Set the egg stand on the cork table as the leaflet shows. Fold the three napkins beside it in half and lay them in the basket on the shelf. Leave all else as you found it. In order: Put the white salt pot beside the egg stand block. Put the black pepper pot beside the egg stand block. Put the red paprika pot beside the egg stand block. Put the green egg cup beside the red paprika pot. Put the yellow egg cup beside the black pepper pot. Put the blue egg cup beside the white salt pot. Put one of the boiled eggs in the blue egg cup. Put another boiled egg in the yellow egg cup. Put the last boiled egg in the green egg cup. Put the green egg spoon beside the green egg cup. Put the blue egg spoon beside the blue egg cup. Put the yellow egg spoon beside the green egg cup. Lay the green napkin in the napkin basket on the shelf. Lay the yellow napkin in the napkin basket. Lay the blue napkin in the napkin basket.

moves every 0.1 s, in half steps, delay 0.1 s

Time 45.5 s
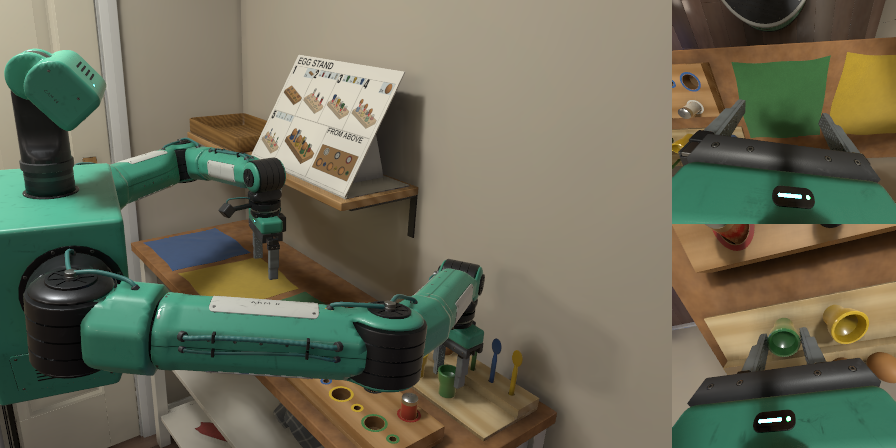C521 R557677496501600500440501580043e514606413 L459646552499600500461500592110e398602621

R499498497500500500493
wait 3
R498486499
R498472499
R499456497
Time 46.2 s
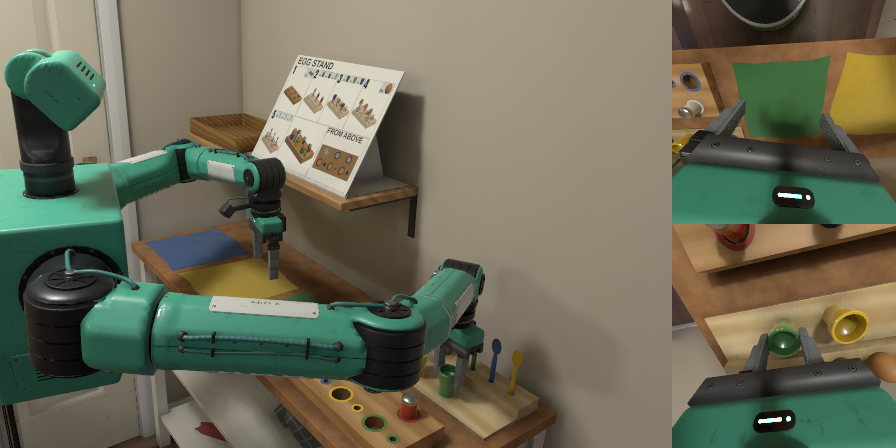C521 R557676496501600500440501580043e514606413 L459646552499600500461500592110e398602621

R497442497
R495430496
R492426493
R477430480
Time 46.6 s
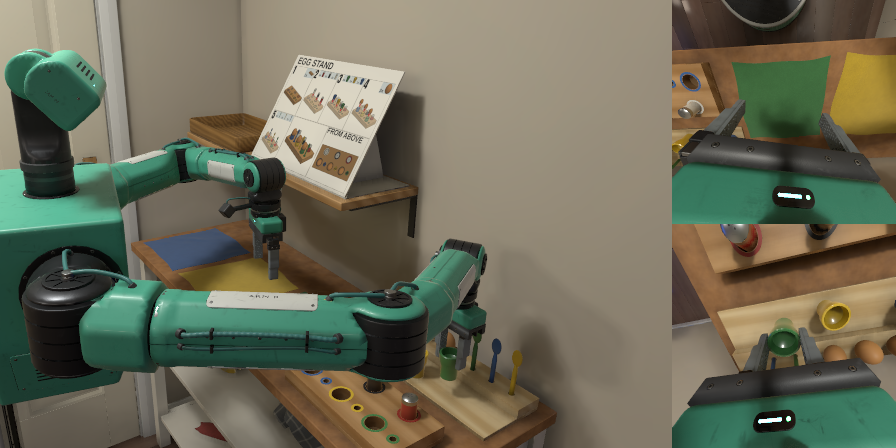C521 R556665495501600500440501580043e514600412 L459646552499600500461500592110e398602621

R460440467
R443460453e494478437
R432480443e491482428
R425494439
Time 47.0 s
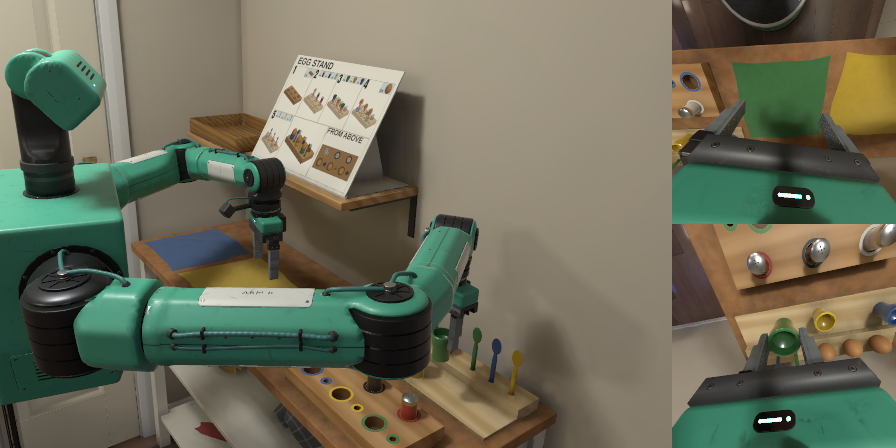C521 R549652489501600500440501580043e513593401 L459646552499600499461500592110e398602621

R423498438
R425498439
R426500441
R431502445
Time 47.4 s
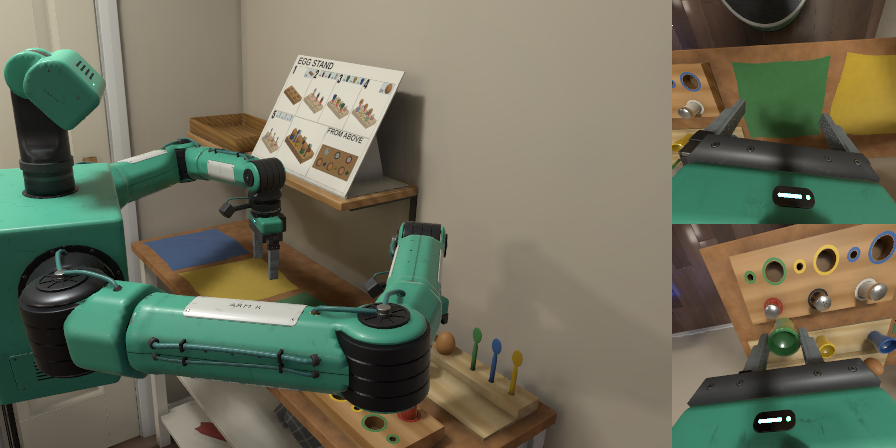C521 R532651475501600500440501580043e510592384 L459646552499600500461500592110e398602621

R440504452
R454516465
R469528478
R483536486
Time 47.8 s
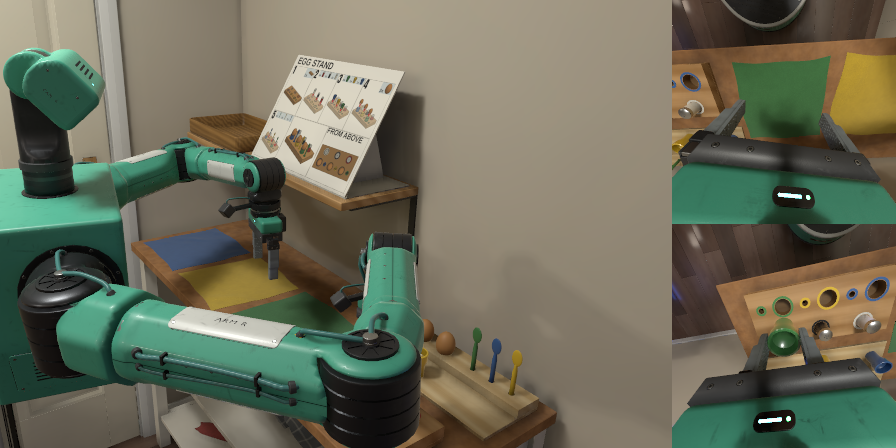C521 R520653465501600500440500580043e506594373 L459646552499600500461500592110e398602621

R492540493e500512500
R497542497
R498538499
R498532499
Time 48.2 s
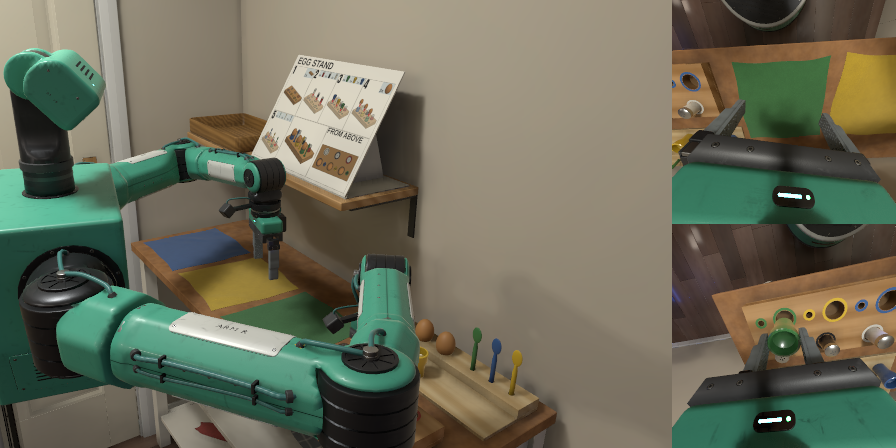C521 R518662463500600500440500580043e505597371 L459646552499600500461500592110e398602621

R498524499
R498512499
hold
hold
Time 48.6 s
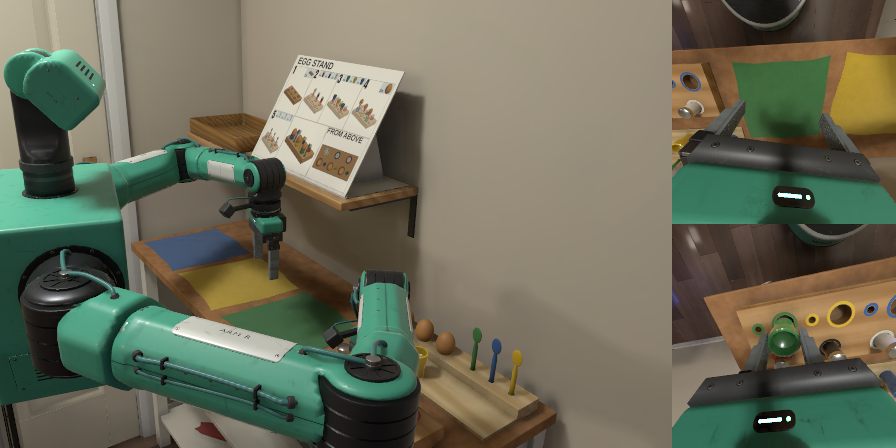C521 R518668463500600500440500580043e506599372 L459646552499600500461500592110e398602621

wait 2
R497502501
R497508501
R497512501
R498514499
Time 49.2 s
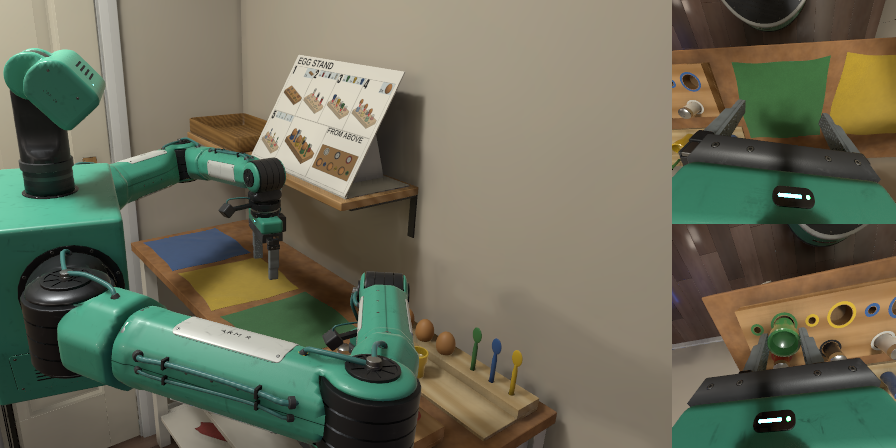C521 R518669464500600500440500580043e506600372 L459646552499600500461500592110e398602621

R498514499
R498514499
R498512499
R498512499
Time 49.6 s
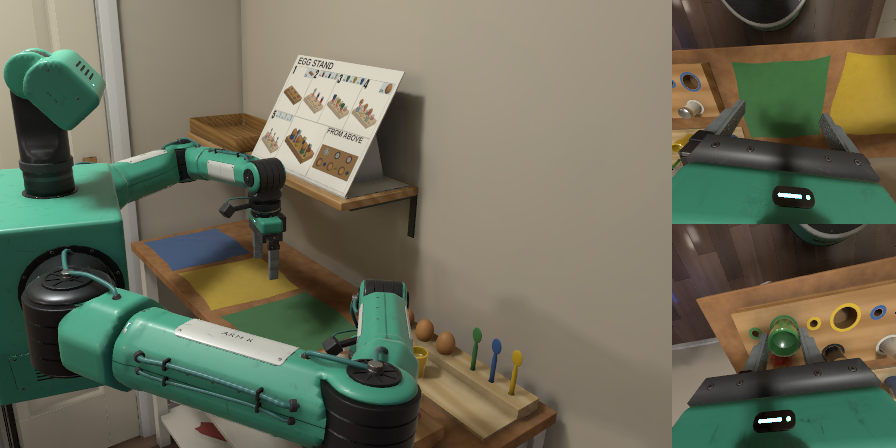C521 R517673464500600500440500580043e506601372 L459646552499600500461500592110e398602621

R498514499
R498512499
R498506499
hold
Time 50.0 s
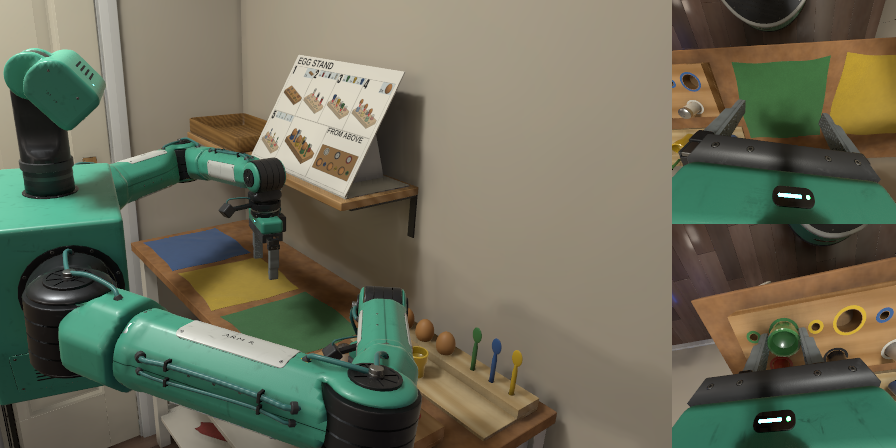C521 R517676464500600500440500580043e506603372 L459646552499600500461500592110e398602621

hold
hold
R498498499500500500521
hold
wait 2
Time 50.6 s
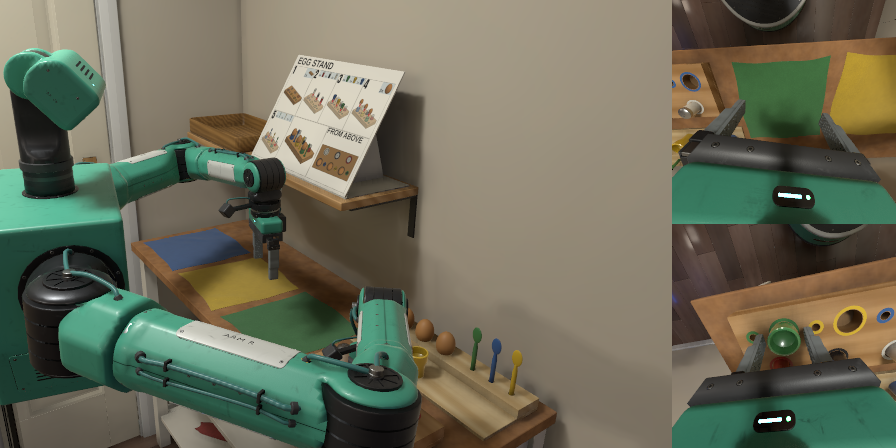C521 R517676464500600500440500580064e506603373 L459646552499600500461500592110e398602621

hold
hold
R498486499
R498474499
R498460499
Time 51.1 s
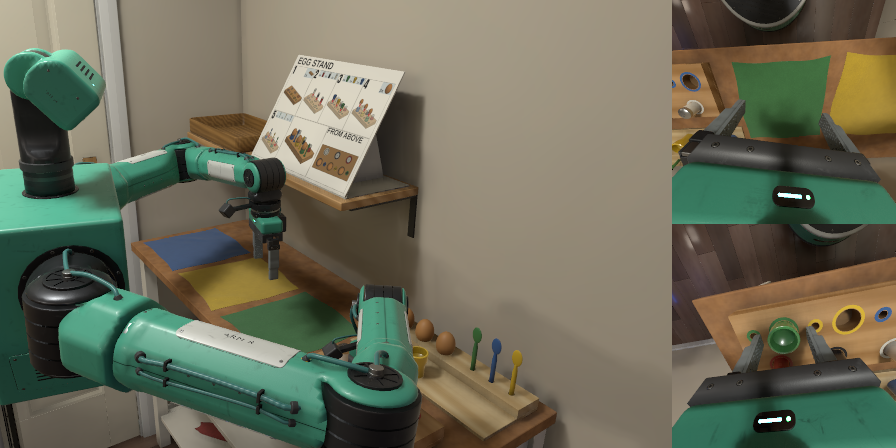C521 R518674464500600500440500580064e506603372 L459646552499600500461500592110e398602621

R498450499
R499442502e500472500
R502442507e503470509
R513452527
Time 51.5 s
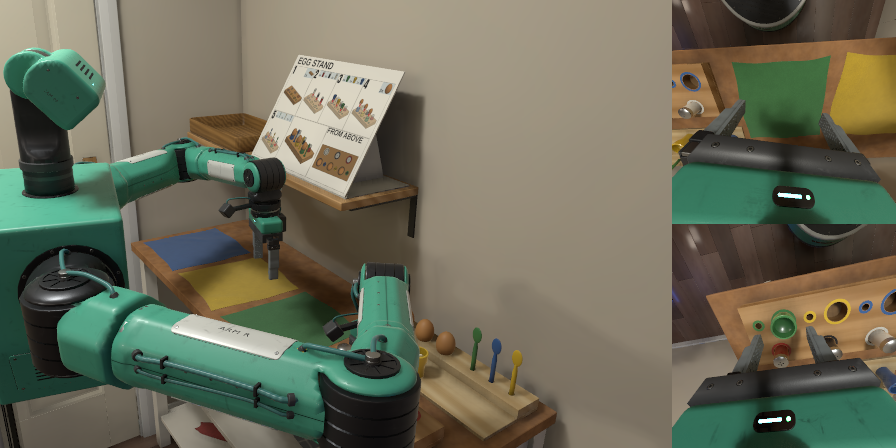C521 R518663464500600500440500580064e506598372 L459646552499600500461500592110e398602621

R523468547
R532482565
R539494575
R541500578
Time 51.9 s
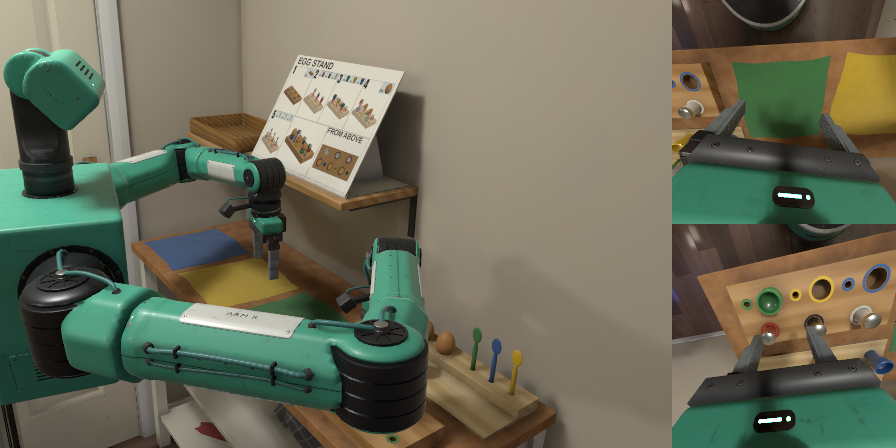C521 R524657476500600500440500580064e509595381 L459646552499600500461500592110e398602621

R540502580
R542500580503502499500
R543500578
R541500576
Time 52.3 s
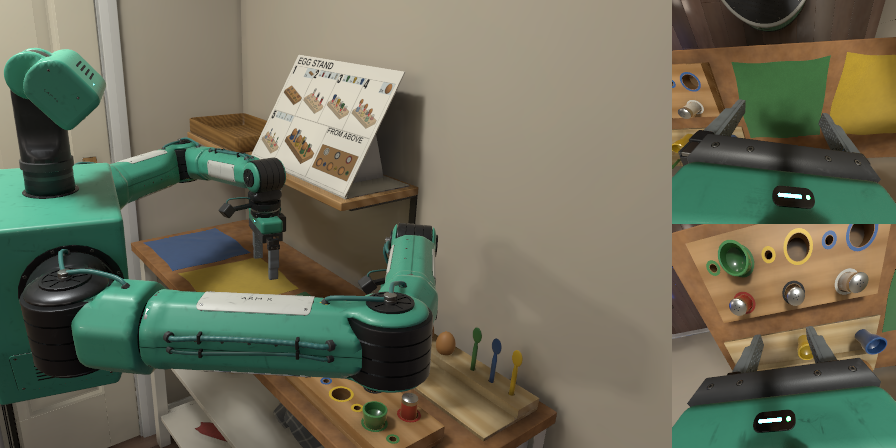C521 R533658494500600500441500581064e513596400 L459646552499600500461500592110e398602621

R539502571
R532510560
R524520545
R515534526
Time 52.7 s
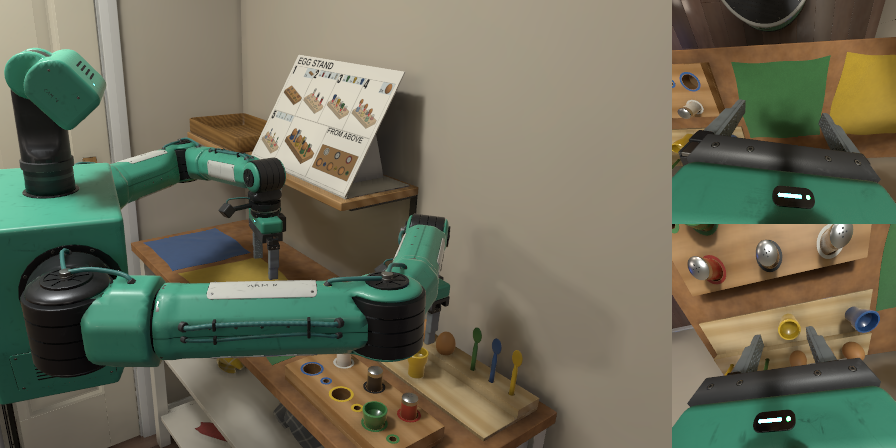C521 R541660508500600500441500581064e514597417 L459646553499600500461500592110e398602621

R509542511
R503544503
R500542500
R499538497500500500500e498516508
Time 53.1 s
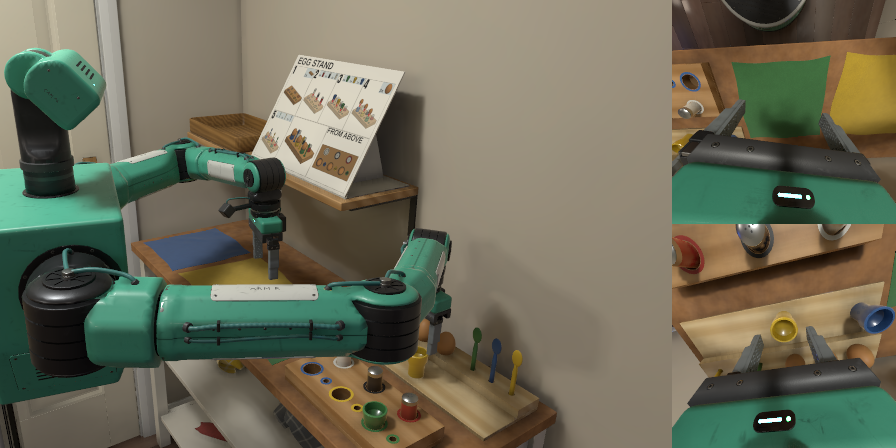C521 R543669511500600500441500581064e513602423 L459646552499600500461500592110e398602621

R499534497
R498526499
R498522499
R499510497
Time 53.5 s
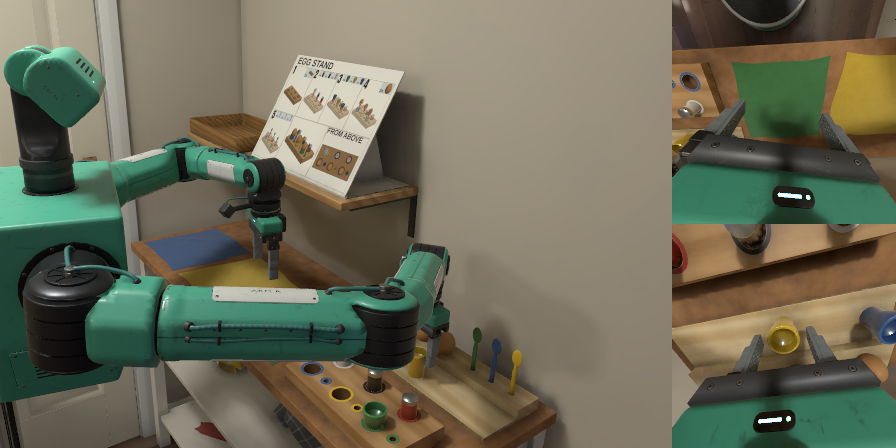C521 R543676512500600500441500581064e513605424 L459646552499600500461500592110e397602621

hold
hold
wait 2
R499498497500500500496
hold
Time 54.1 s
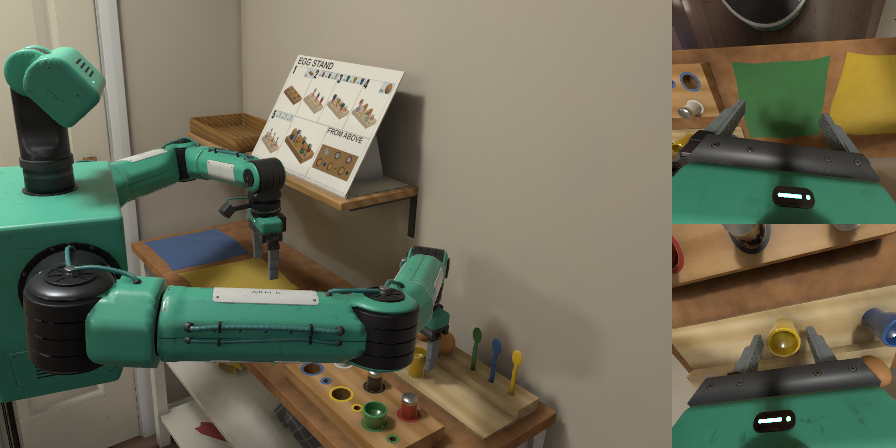C521 R543677511500600500441500581064e513606424 L459646552499600500461500592110e397602621

hold
hold
R499498497500500500493
hold
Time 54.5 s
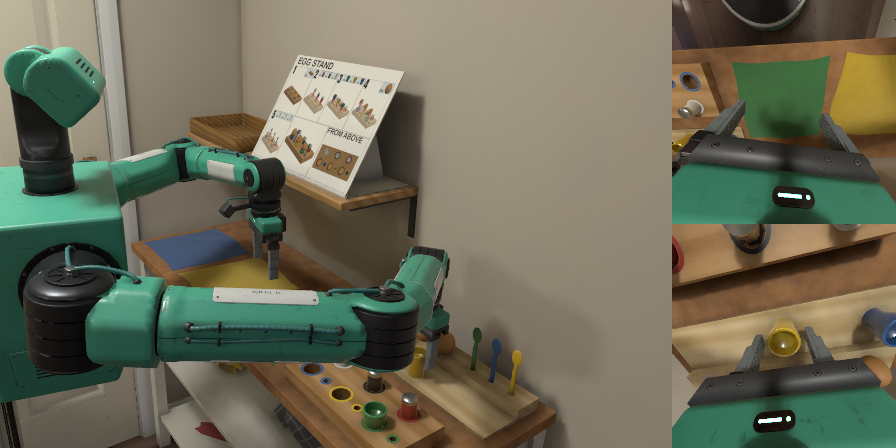C521 R543677511500600500441500581053e513606424 L459646552499600500461500592110e397602621

R499498497500500500493
hold
R499498497500500500493
hold
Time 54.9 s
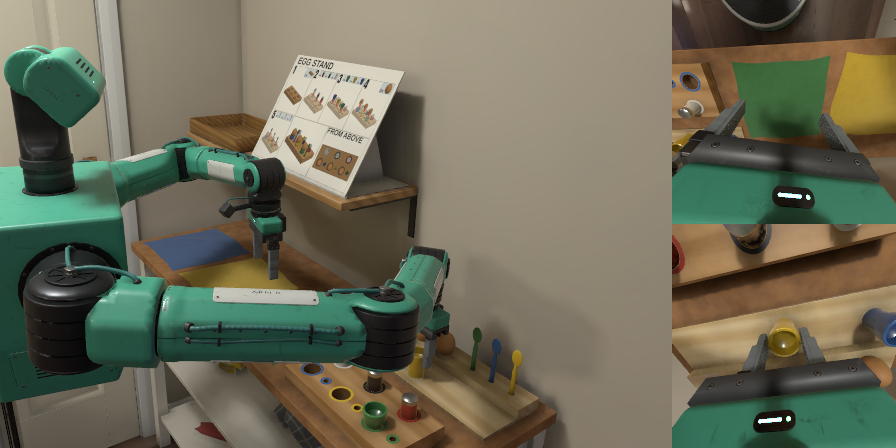C521 R543677511500600500441500581043e513606424 L459646552499600500461500592110e397602621

R499498497500500500493
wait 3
R498486499
R498472499
R499456497
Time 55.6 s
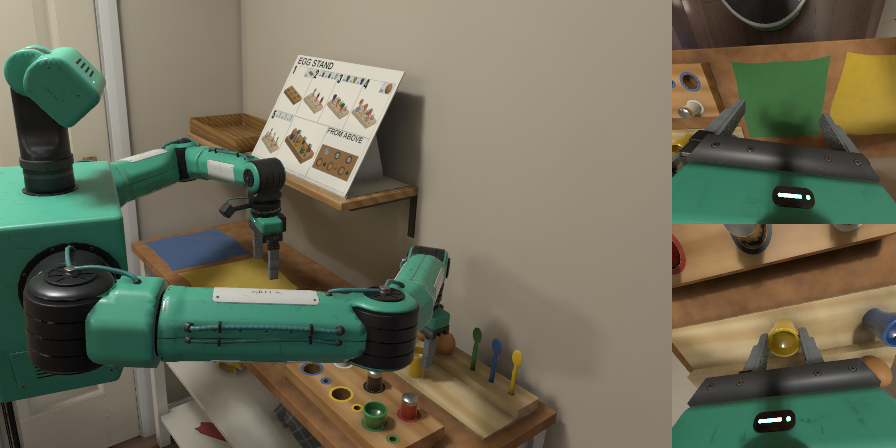C521 R543676511500600500441500581043e513605424 L459646552499600500461500592110e397602621

R497446497
R497432497
R492426493
R476430484
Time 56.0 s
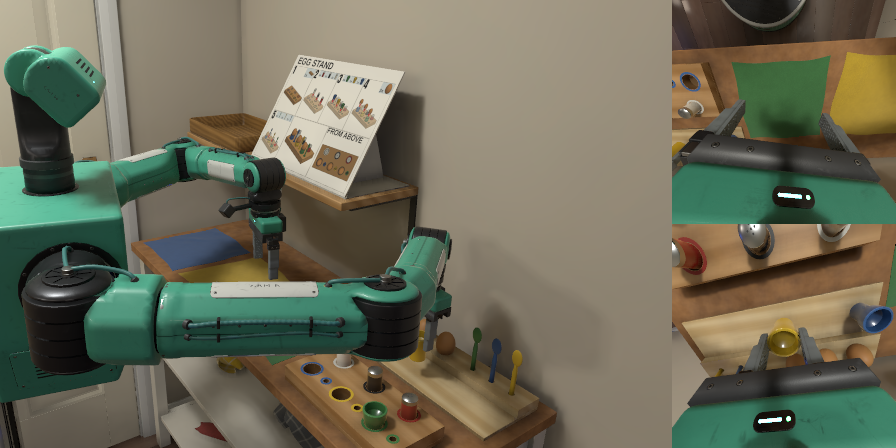C521 R543665511500600500441500581043e513600422 L459646552499600500461500592110e397602621

R458440472
R442460459
R428482448500498500500
R423494445
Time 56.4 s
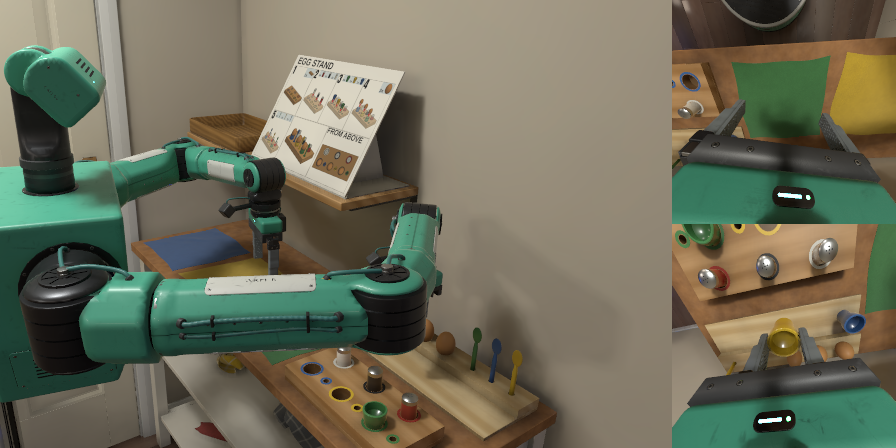C521 R535653506500600500441500581043e514593414 L459646552499600499461500592110e397602621

R421498446e496490440
R421498446e494494444
R421498446500500500500e493498448
R429502453
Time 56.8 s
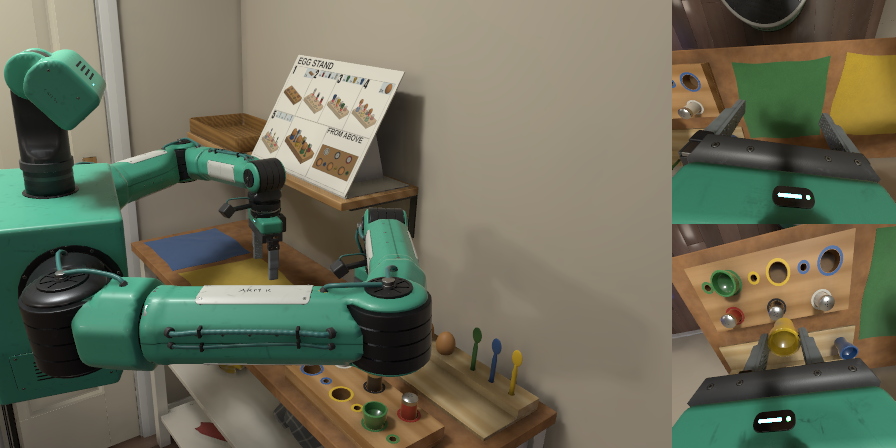C521 R518652494501600500440500580043e513592400 L459646552499600499461500592110e398602621

R439506460
R453516469
R469528480
R483536488
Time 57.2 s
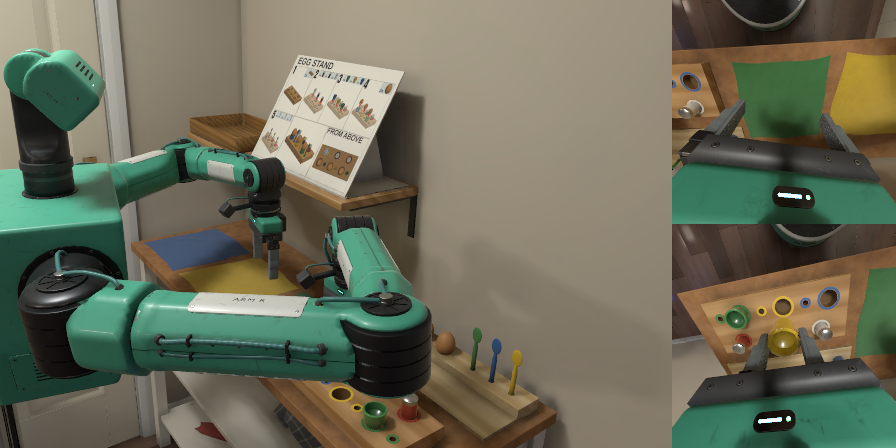C521 R505653485501600501440500580043e512592392 L459646552499600500461500592110e398602621

R491540495
R496542499
R498540499
R499532497
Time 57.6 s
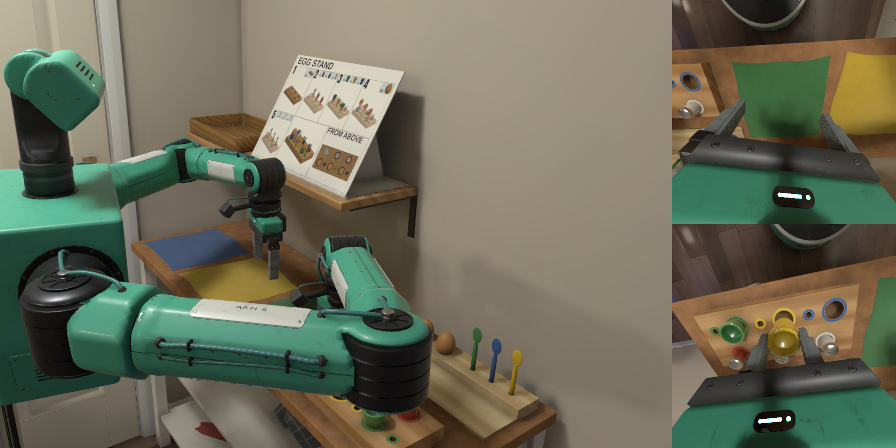C521 R503662484500600500440500580043e512597391 L459646552499600500461500592110e398602621

R499524497
R498510499
R498502499
hold
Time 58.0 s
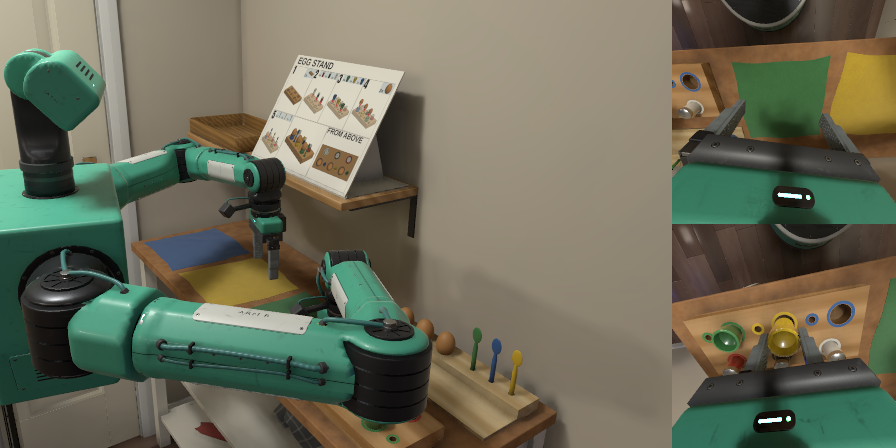C521 R503668484500600501440500580043e512600391 L459646552499600500461500592110e398602621

hold
hold
R498504499
R496508499
R496512499
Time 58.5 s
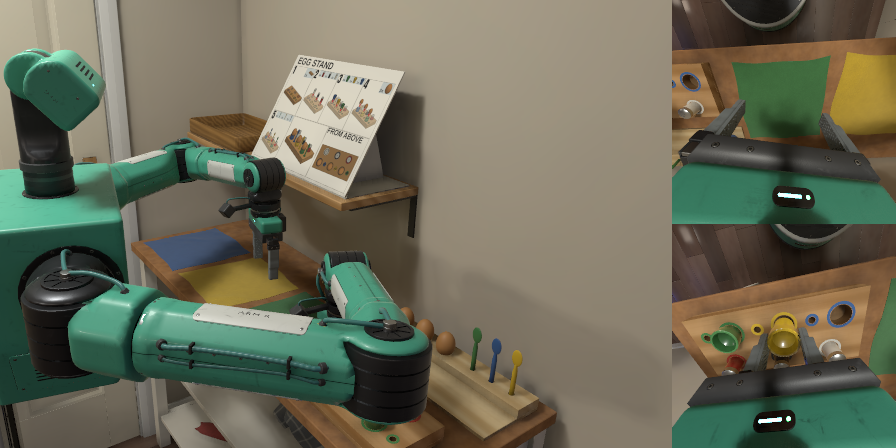C521 R503669484500600501440500580043e512600391 L459646552499600500461500592110e398602621

R498512499
R500512500
R500512500
R498514499
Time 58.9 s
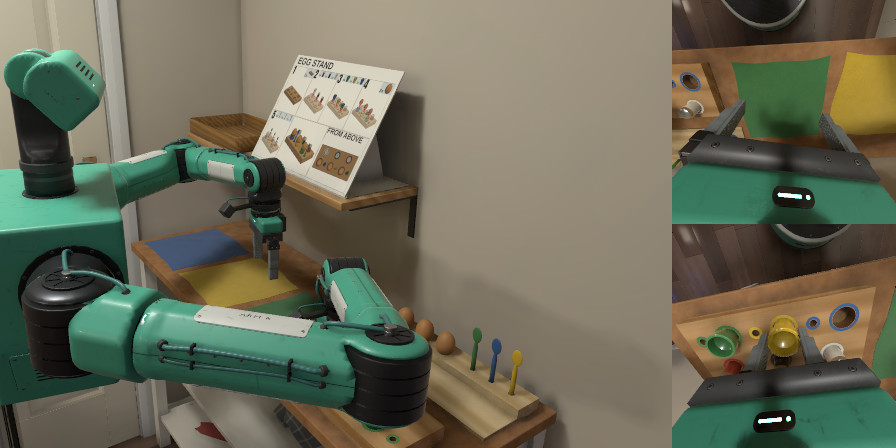C521 R502672484500600501440500580043e512602392 L459646552499600500461500592110e398602621

R499514497
R499512497
R499510497e501498504
R498506499e501500504
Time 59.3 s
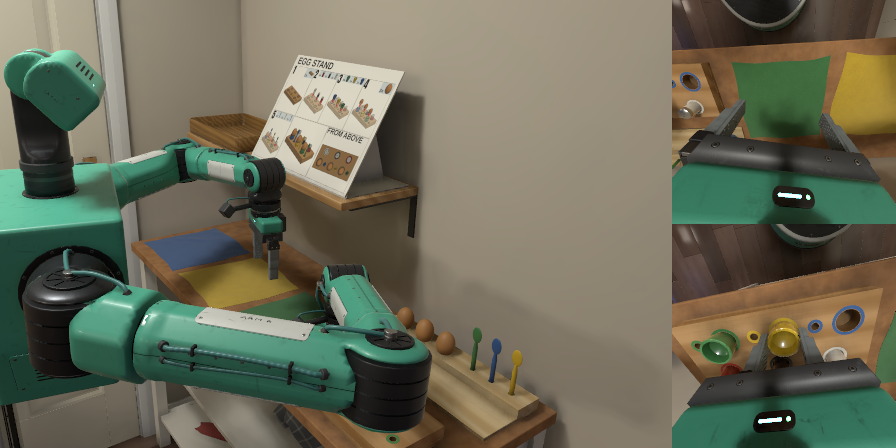C521 R502675484500600501440500580043e512604392 L459646552499600500461500592110e398602621

Re501500504
hold
hold
hold
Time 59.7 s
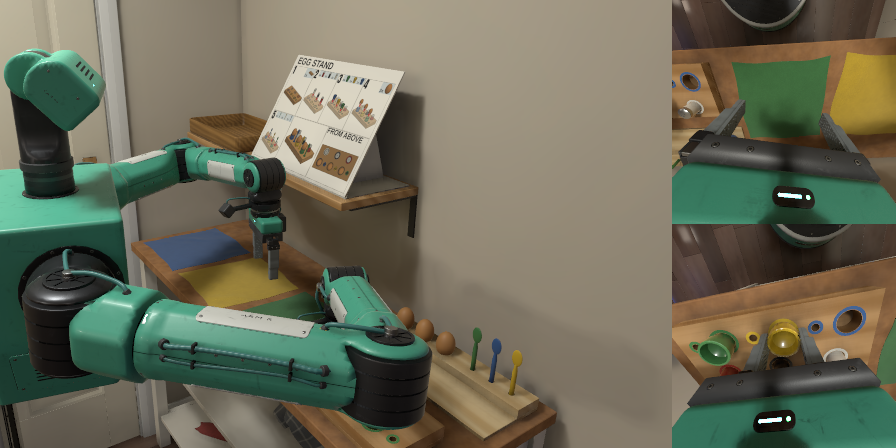C521 R502676484500600501440500580043e512603392 L459646552499600500461500592110e398602621

R499498497500500500521
hold
hold
hold
hold
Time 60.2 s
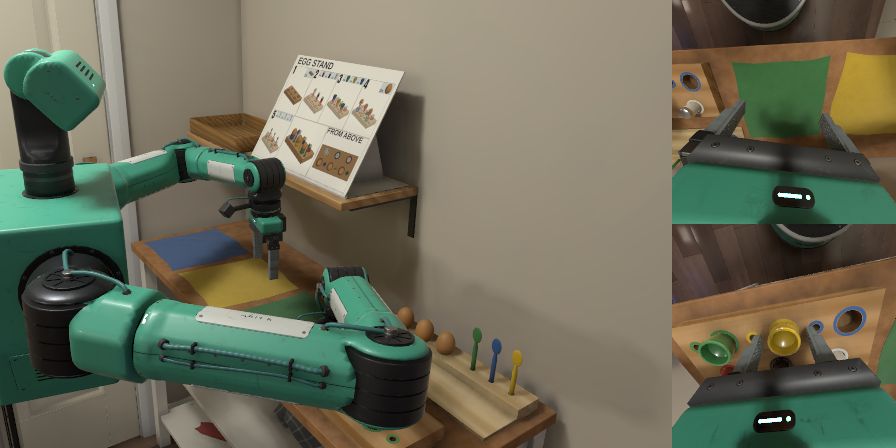C521 R502676484500600501440500580064e512603392 L459646552499600500461500592110e398602621

hold
R498486499
R498472499
R498456499
R499444502
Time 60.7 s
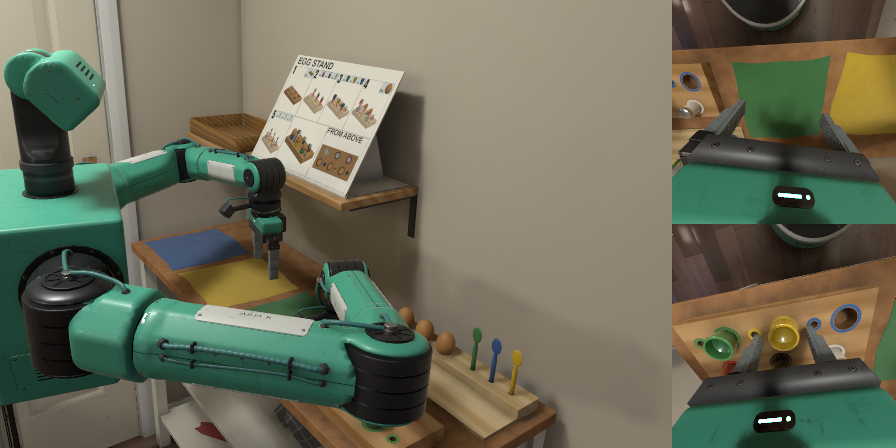C521 R502672484500600501440500580064e512602392 L459646552499600500461500592110e398602621

R503440509
R507444523
R519464548
R531484568
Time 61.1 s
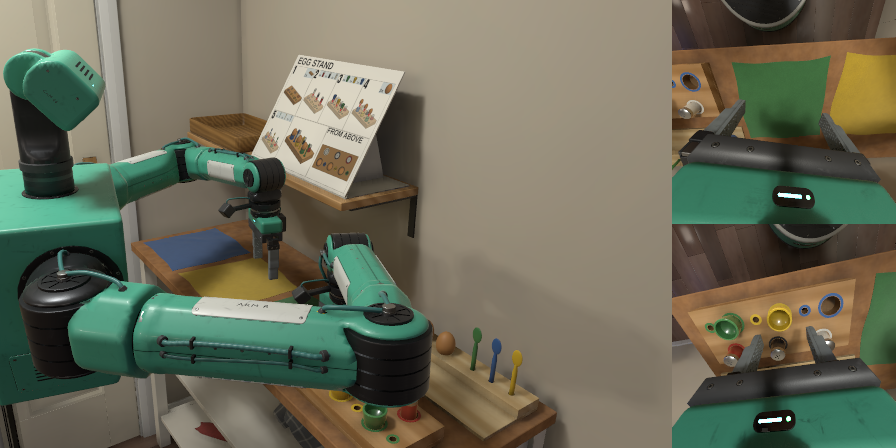C521 R504660488500600501440500580064e512596394 L459646552499600500461500592110e398602621

R536498580
R538502587
R537504589500502500500
R538504587
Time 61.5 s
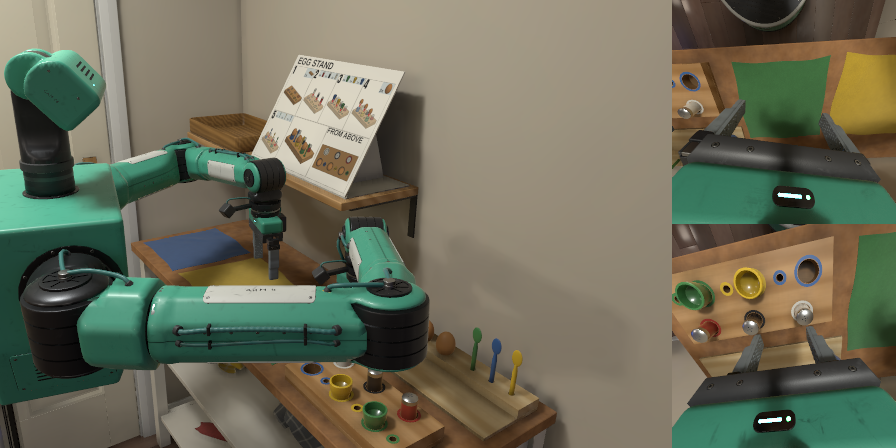C521 R512660506500600500440500580064e514596410 L459646552499600500461500592110e398602621

R535506584
R528508578
R522512570
R518514562
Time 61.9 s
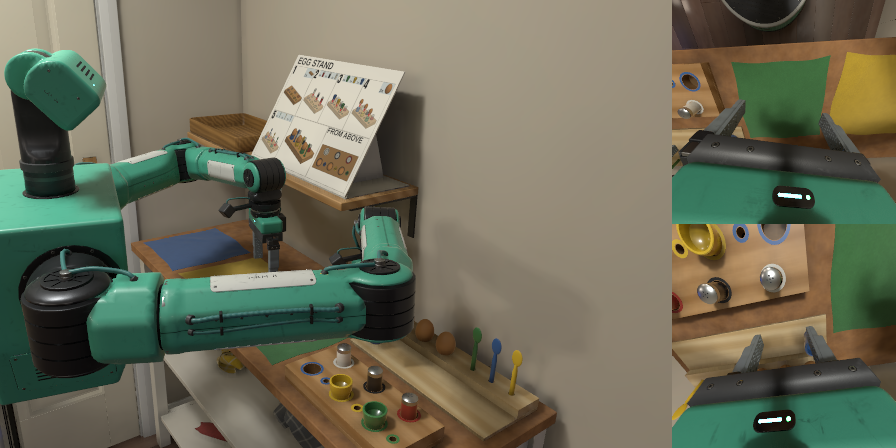C521 R520661525500600499441500581064e512598430 L459646552499600500461500592110e398602621

R513518559
R509520557
R507522550
R507520538
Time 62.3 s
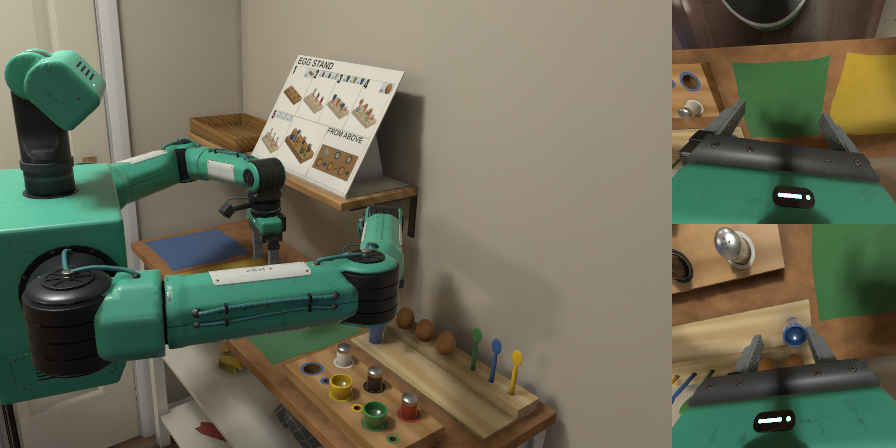C521 R523666538500600499441500581064e508601445 L459646553499600500461500592110e398602621

R504524522
R501528509
R500528500500500500500
R499528497
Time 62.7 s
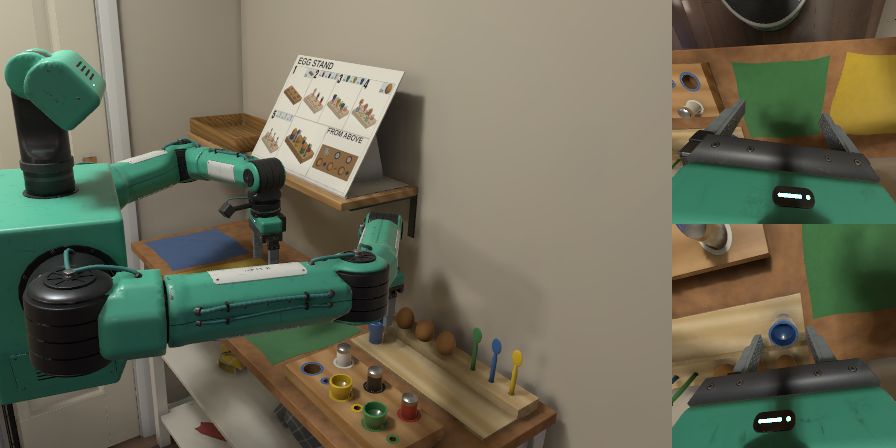C521 R524672543500600500441500581064e505605451 L459646552499600500461500592110e398602621

R499526497
R499522497
R499510497
R499502497
